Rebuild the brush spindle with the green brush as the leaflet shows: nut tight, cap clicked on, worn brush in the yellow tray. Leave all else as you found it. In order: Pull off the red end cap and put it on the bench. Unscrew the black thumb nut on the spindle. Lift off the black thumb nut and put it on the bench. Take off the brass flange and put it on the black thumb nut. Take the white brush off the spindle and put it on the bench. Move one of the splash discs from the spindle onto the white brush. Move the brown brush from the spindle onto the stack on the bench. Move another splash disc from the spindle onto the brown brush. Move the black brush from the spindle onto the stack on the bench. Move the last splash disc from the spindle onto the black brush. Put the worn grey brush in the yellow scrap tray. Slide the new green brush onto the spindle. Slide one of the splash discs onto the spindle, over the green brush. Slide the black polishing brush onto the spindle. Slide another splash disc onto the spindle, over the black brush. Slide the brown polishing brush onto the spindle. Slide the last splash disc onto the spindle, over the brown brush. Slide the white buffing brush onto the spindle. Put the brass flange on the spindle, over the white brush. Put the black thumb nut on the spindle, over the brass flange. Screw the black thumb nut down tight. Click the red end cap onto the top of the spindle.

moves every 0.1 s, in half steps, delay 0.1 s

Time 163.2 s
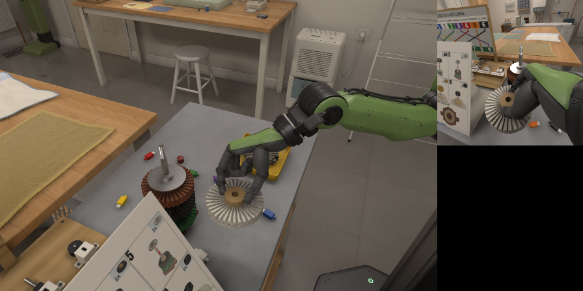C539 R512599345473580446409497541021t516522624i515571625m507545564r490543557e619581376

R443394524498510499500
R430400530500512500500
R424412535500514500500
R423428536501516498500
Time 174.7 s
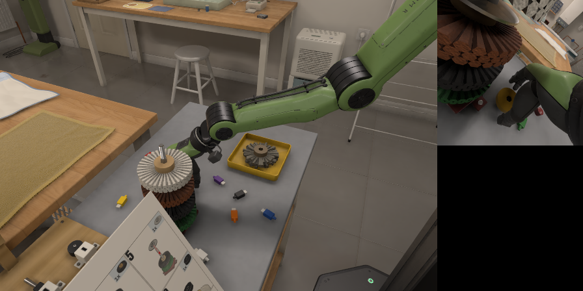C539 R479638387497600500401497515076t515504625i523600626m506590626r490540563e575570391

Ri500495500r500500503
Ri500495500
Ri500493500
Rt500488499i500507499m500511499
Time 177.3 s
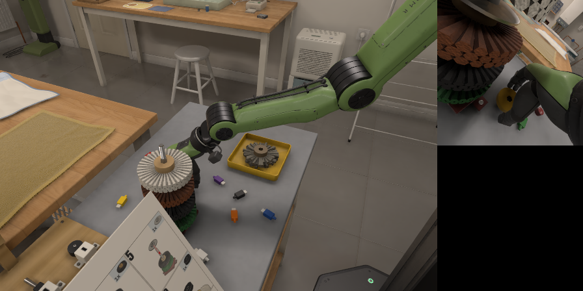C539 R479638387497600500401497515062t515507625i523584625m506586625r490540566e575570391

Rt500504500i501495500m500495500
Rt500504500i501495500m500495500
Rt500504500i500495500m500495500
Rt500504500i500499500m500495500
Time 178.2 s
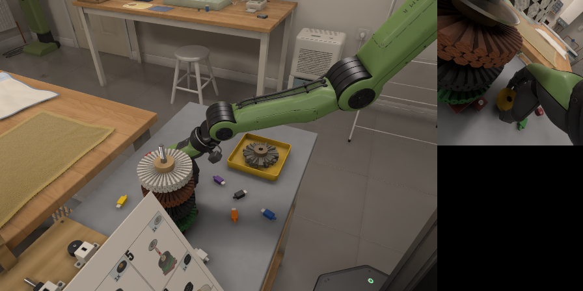C539 R479638387497600500401497515048t515513624i524576625m506576625r490540565e575570391

R500496500i500493500m500494499r500500497
R500488500t501512499i500492499r500500497
R500472500m500493498
R500448500500502500500r500500497
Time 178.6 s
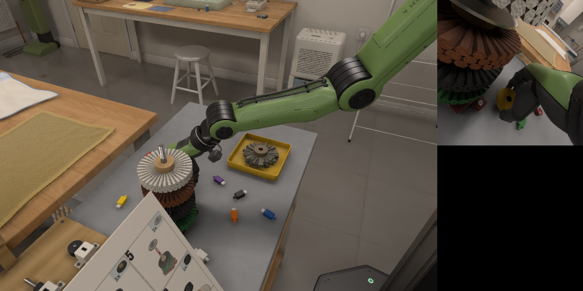C539 R479636387497600500401497515047t515514625i524576626m506576625r490540561e575570391

R501420498500506500500
R501398498500506500500t500513498m500495499r500501497
R499386496500506500500
R499380491500506500500
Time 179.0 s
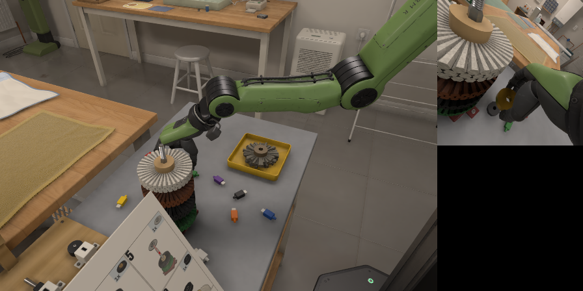C539 R479619387497600501402497519047t515514625i524576626m506575625r490541558e577571394

R497376484r500501499
R497374473
R498376459501494498500
R495386447501488498500t502513499i499493499r500501499
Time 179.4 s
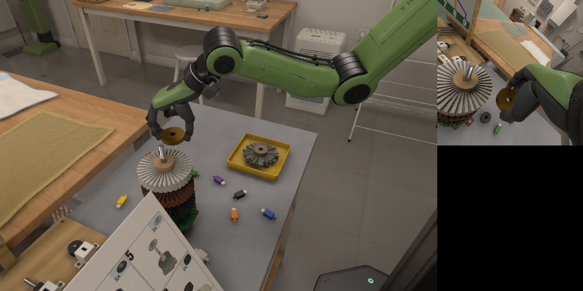C539 R479590382497600501402497519047t514514624i524576626m506576625r490542557e571568393

R494400439500484500500
R494428432498480499500
R496464428501476498500
R496496435501476498500
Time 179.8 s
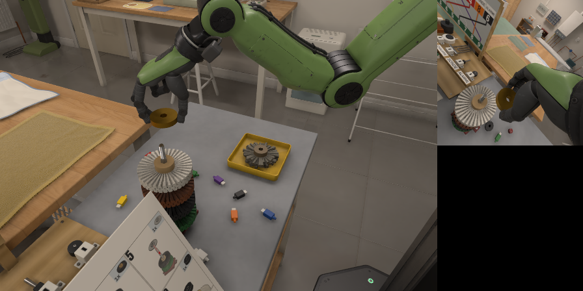C539 R478575368498600500400498505047t515514625i524576626m506576625r490543556e564564383

R495518447500480500500
R498526465499488502500
R502526484
R501516496
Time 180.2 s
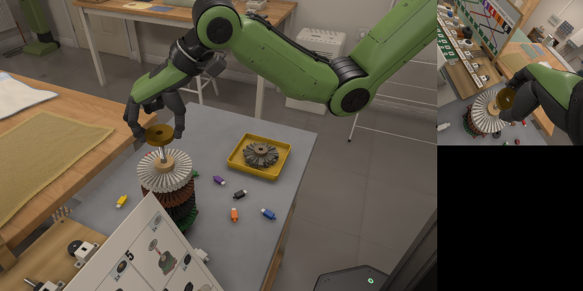C539 R477579361497600500400497495047t515514625i524576626m506576625r490543556e565565378

R501508498500500500500
hold
hold
hold
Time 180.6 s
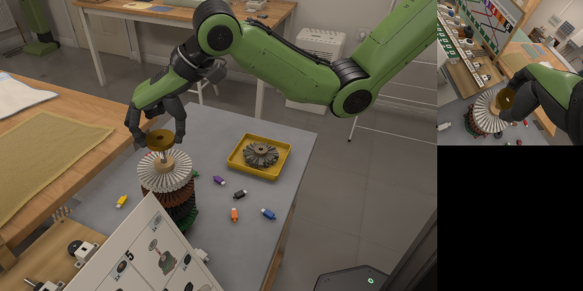C539 R477580361497600500400497495047t515514625i524576626m506576625r490543556e566566378

R502500501
R502504501500498500500
R500510500
R501516498
R501524498500498500500
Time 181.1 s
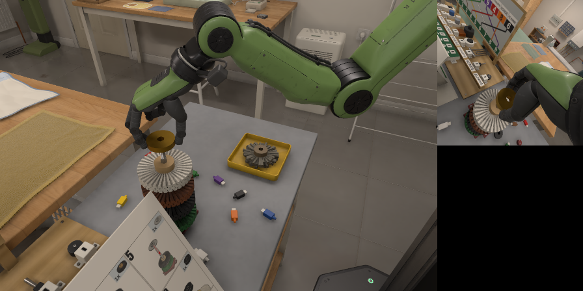C539 R477582361497600500400497494047t515514625i524576626m506576625r490543556e567566378

R500532500t500513499
R500536500
R502534501
R502524501
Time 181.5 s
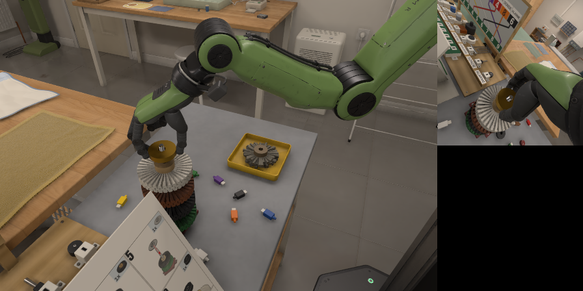C539 R477588360498600500400498493047t515514625i524576626m506576625r490543556e569567378

R500514500
R500508500
hold
hold
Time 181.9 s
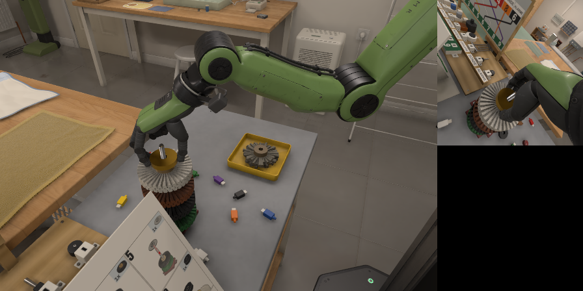C539 R477592360498600500400498493047t515514625i524576626m506576625r490543556e570568378

Rt500510499i499495499m500496499
R502496501t500503500i500498500m500499500
Rt500499500i500501500m500501500
R500494500t500498500i500502500m500502500
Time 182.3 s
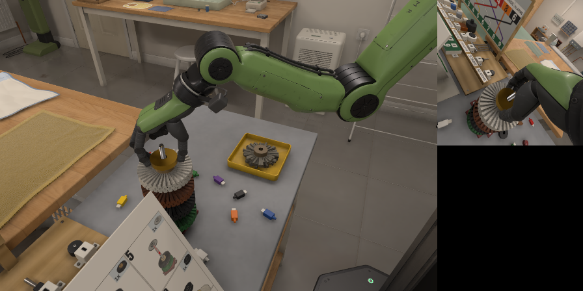C539 R477592360497600500400497493049t515513625i524577626m506577626r490543556e570568379

R500482500t500497500i500503500m500503500
R500468500t500496500i500504500m500504500
R500448500t500493500i500509500m500509500r500498504
R500436500501502498500t500496500r500497506
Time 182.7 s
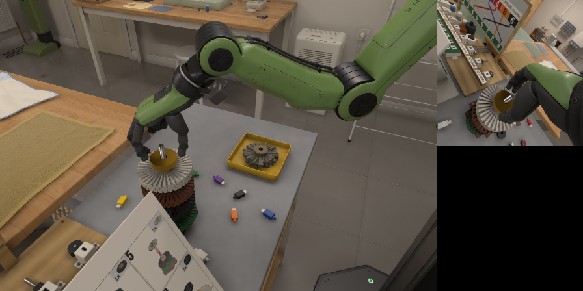C539 R477587361497600500400497494056t515510625i524581626m506580626r490543556e569568378

R501450509500504500500r500497507
R502480520500508500500r500499506
R504526537500512500500i499500500
R503560552500518500500r500501503
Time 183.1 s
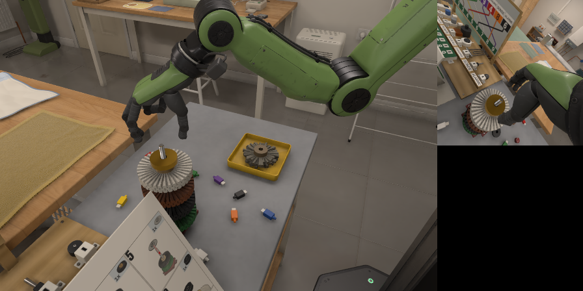C539 R477580363497600500400497498066t515506625i524587626m506587626r490539564e566566379

R504590565500520500500
R504602573500522500500
R504608573500520500500
R503606565500516500500
